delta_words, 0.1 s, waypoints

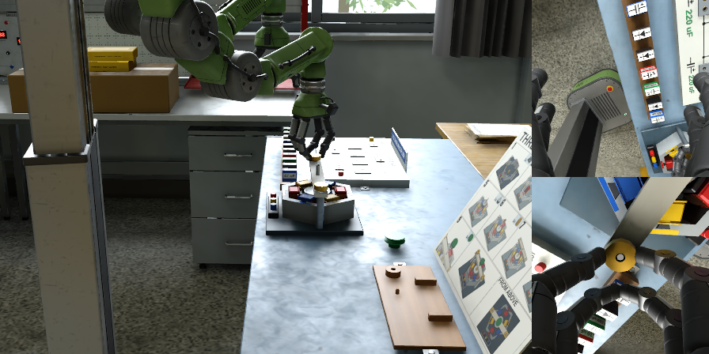R 109 455 1495, 0 100 0, -83 0 -56, 22, tips 19 -19 147, 18 19 146, -18 5 142, -18 -6 142. L 17 333 1773, 0 100 0, 95 0 -32, 126, tips 18 74 147, 18 -74 147, -18 -74 147, -18 74 147. Base. Camera 574, 0 33 94, 100 0 0

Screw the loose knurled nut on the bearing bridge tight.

R right 12 away 2 cw 41 close 15t500518492i500476489m500491496r500509496 L near 1 tipaway 0 B500499500
